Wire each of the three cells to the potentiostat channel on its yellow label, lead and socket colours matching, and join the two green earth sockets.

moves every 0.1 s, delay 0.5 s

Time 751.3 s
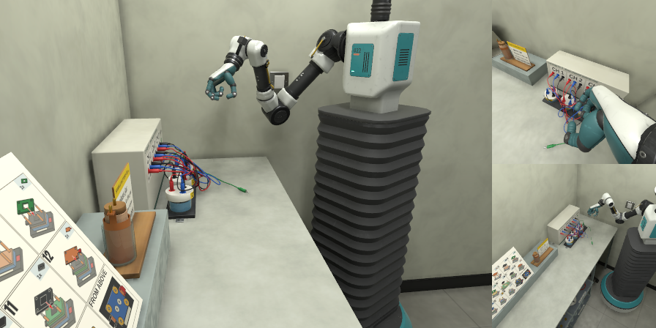C519 R475547557519589458405506471013t517527606i517567608m506543574r490541566l479539559e524565618

R505557496501492500500
R503558497500494499500
R501557498499497498500
R500557499497499498500
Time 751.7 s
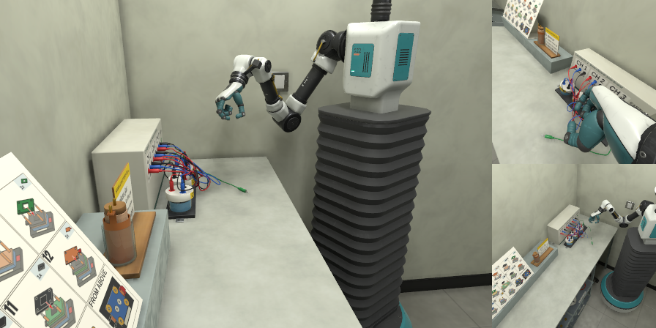C519 R483565553520594472419499441013t517527606i517567608m506543574r490541566l479539559e536573620

R500556499497501499500
R500551500498502499500
R501537500
R501519499499501500500
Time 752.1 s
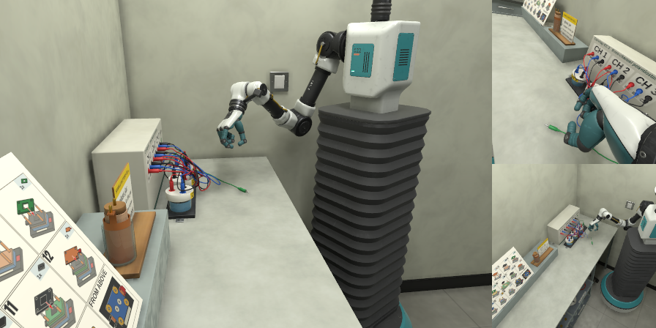C519 R484593552525594475427501431013t517527606i517567608m506543574r490541566l479539559e550579623

R501507499
hold
hold
hold
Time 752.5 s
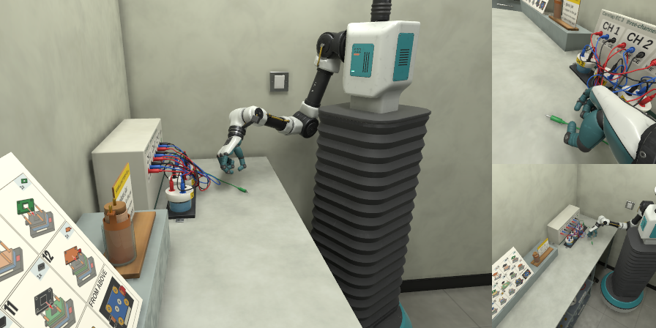C519 R484614552527592472426501432013t517527606i517567608m506543574r490541566l479539559e556581623

hold
R500499499
hold
hold
R500498499
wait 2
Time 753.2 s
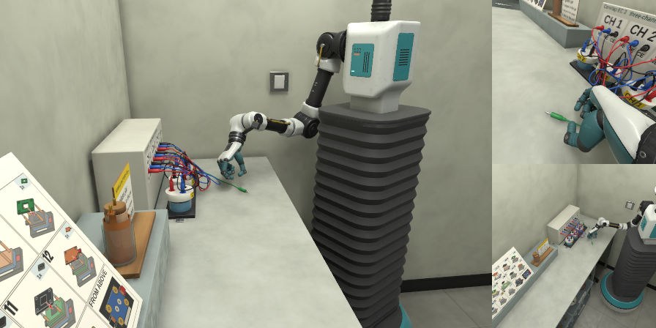C519 R484616552526592471426500433013t517527606i517567608m506543574r490541566l479539559e557581623

R506505493
R512511487
R514513485
R512512486
R509513489
R507514493
R504512496
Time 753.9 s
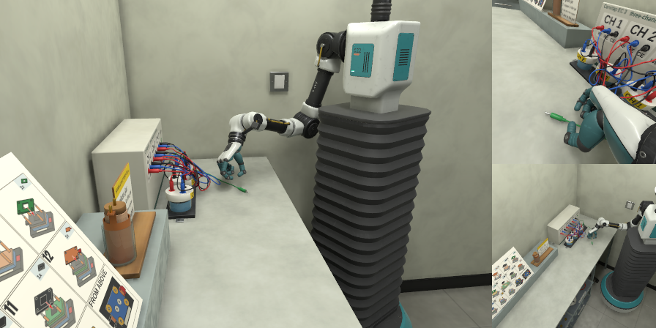C519 R485617550527592471426500433013t517527606i517567608m506543574r490541566l479539559e560582620

R502508498
hold
hold
Rt500505500i501495500
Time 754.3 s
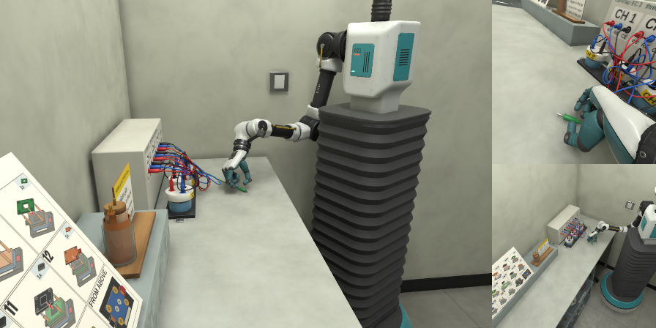C519 R489623546527592471426500433013t517527606i517567608m506543574r490541566l479539559e563583615

hold
hold
Ri500495500
hold
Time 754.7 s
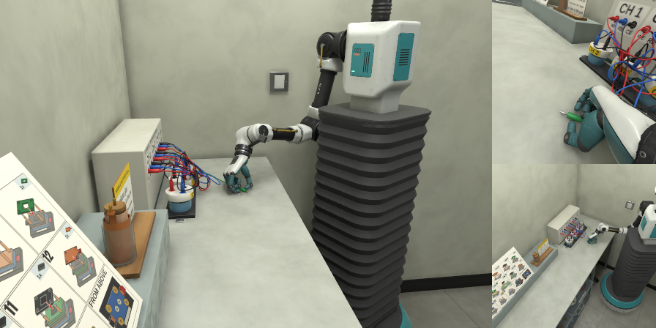C519 R490626545526592471426500433012t518527606i517566608m506543574r490541566l479539559e564583614

Rt499502501i500496501
Rt499503501i500496501
Ri501495500
Rt500503498i501496498
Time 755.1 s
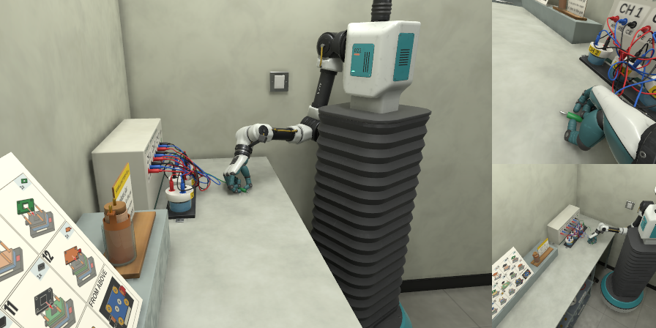C519 R490626545526592471426500433006t518531606i518562607m506543574r490541566l479539559e564583614

Rt501512493i502488492m500500498r500500498l500500498
Rt502520487i504482486m500500497r500500497
R501500499500499500500t503522486i502480484m500500497l501500497
Rt504523486i499480486m500500497r500500497
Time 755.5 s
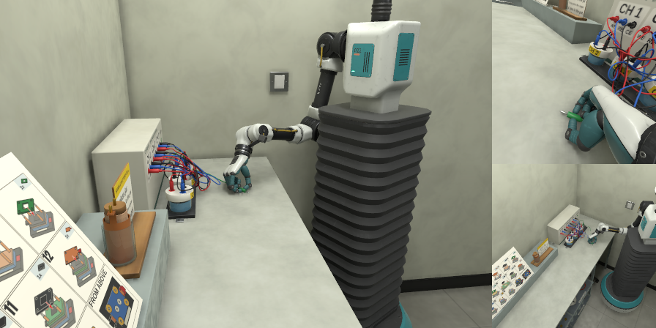C519 R490626545526592471426500433002t518533607i518557608m506543574r490541566l479539559e564583614

Ri503479486m500500497r500500497l501501498
Rm500500497l500500498
Rm500500497r500500497l500500498
hold
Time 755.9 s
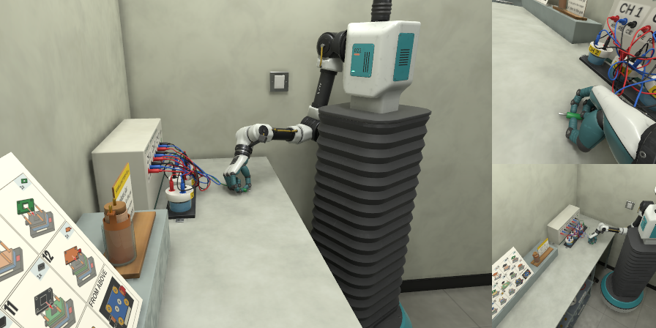C519 R490626545526592471426500433000t517535605i524555607m506543572r490540564l479539558e564583614

R501499500t505523485m500500497r500501497l500501498
R501494500
R500486499t504521487i504481487m500500497l500501498
R500469499t504517490i503484490m500500497r499501498l500501498
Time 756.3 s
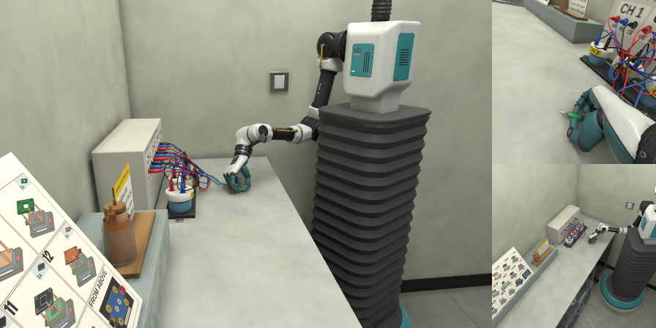C519 R490626545526592471427500432000t517536605i519555607m506543569r490540561l479540555e564583614

R500455500501501499500t503513493i502488493r499501498
R497446504502506495500t503510495i502490495m500501498
R492447508503511490500t503513493i502488493m500502499r500502499l500501499
R486456513505517486500t503516491i501485490l500501500
